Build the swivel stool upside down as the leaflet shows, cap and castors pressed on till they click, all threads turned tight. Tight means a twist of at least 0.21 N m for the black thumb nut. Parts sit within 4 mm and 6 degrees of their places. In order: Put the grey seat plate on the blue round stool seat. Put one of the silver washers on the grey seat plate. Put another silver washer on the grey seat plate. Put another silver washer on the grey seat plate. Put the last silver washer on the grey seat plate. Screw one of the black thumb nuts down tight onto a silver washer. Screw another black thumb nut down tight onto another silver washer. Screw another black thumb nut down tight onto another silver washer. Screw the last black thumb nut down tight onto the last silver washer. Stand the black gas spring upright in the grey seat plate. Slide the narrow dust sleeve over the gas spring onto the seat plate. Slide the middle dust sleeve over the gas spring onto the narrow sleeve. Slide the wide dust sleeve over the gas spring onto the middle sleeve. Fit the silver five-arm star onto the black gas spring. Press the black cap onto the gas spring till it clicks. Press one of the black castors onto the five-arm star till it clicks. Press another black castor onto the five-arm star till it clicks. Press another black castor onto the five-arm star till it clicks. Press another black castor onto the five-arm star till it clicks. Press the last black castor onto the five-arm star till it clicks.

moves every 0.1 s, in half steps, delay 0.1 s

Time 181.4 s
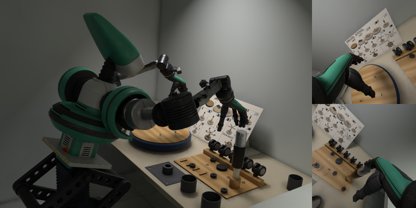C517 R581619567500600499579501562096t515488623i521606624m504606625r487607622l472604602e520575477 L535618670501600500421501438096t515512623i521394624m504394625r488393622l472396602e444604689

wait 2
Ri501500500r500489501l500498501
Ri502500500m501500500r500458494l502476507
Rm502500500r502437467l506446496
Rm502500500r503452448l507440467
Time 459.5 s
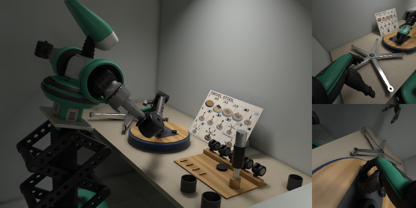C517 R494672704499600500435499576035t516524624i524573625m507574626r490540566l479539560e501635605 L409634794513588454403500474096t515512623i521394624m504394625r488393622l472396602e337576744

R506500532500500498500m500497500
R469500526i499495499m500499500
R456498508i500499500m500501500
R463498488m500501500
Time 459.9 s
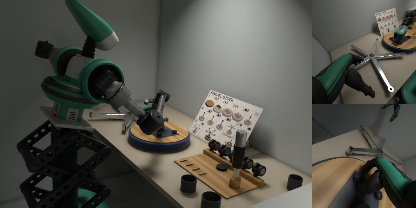C517 R494672710500600500435500576033t515522624i524570625m506570625r490540566l479539560e501634612 L410635794512588454403500474096t515512623i521394624m504394625r488393622l472396602e337576744

R467500478t502502500
R471500473t506505500
R492500466t507508500
R520498465t505509499
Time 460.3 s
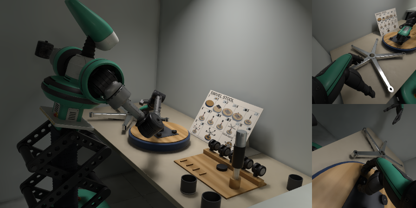C517 R488672705500600500435500576036t514519625i524570625m506571625r490540566l479539560e500636607 L410634794513588454403500474096t515512623i521394624m504394625r488393622l472396602e337576744

R537500486t501503500
R539500514t499499500
R542500530m499495499
R536500532m499494499
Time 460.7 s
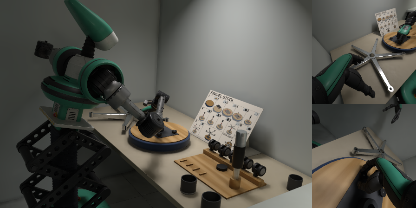C517 R495672704499600500434500575035t516524624i525573626m507574626r490540566l479539560e501635605 L409634794513588454403500474096t515512623i521394624m504394625r488393622l472396602e337576744

R506500530t499499500
R469500526i499495499m501500500
R456500508m500501500
R463500488i499500500m500501500
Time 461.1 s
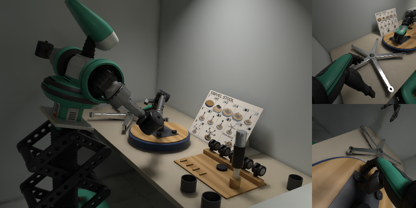C517 R494672710500600500435500576033t515522624i524570625m506570625r490540566l479539560e501634612 L410635794512588454403500474096t515512623i521394624m504394625r488393622l472396602e337576744

R469500478t502502500i500501500
R471500473t506505500
R492500468t507508500e506498468
R520500465t505509499
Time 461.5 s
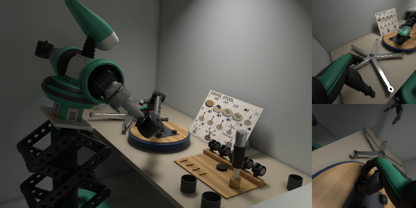C517 R488672705500600500435500576037t514520625i524571625m506571625r490540566l479539560e500636607 L410634794513588454403500474096t515512623i521394624m504394625r488393622l472396602e337576744

R537498486t501502499
R537500512t499499500
R541500528m500495499
R536500532m500494499
